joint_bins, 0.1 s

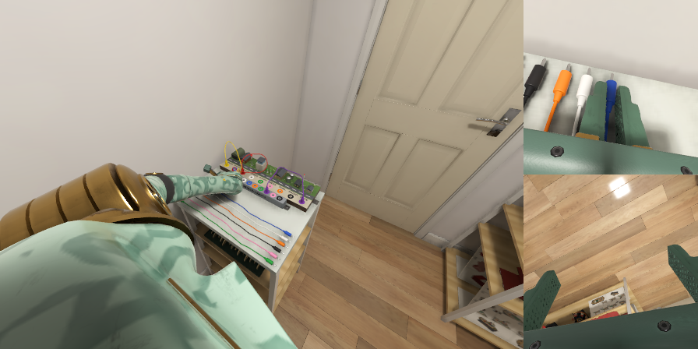R joints 17 140 -10 122 162 -87 39, 294 -399 420, 0 0 -100, 0 100 0, 110. L joints 13 55 -32 66 35 -102 -27, 289 706 15, -23 85 -48, 97 26 -1, 10. Torso joints 417. Base. Head 50 42. Camera 95 64 621, 48 57 -67, 77 -64 0

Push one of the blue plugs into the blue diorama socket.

128 128 128 128 128 128 128 255 127 130 139 135 140 116 135 1 128 128 128 128 128 128
